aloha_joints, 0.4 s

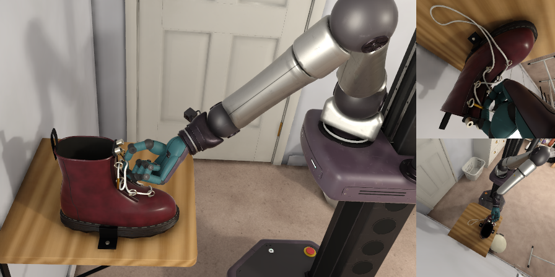R joints -54 46 -45 123 -22 -52 -125, 595 156 194, 95 26 19, 12 27 -96, 0, tips 18 37 106, 19 52 108, 7 45 64, -10 42 57, -21 41 52. Torso joints 652. Base. Camera 507 815 748, -10 -80 -59, -99 5 11
[-0.935, 0.808, -0.789, 2.148, -0.378, -0.908, -2.185, 0.00, 0.018, 0.037, 0.106, 0.019, 0.052, 0.108, 0.007, 0.045, 0.064, -0.010, 0.042, 0.057, -0.021, 0.041, 0.052, 0.652, 0.000, 0.000, 0.000]

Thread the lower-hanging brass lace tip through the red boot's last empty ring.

[-0.964, 0.797, -0.794, 2.139, -0.305, -0.802, -2.157, 0.00, 0.018, 0.041, 0.105, 0.019, 0.049, 0.106, 0.007, 0.045, 0.064, -0.010, 0.043, 0.057, -0.022, 0.042, 0.052, 0.652, 0.000, 0.000, 0.000]
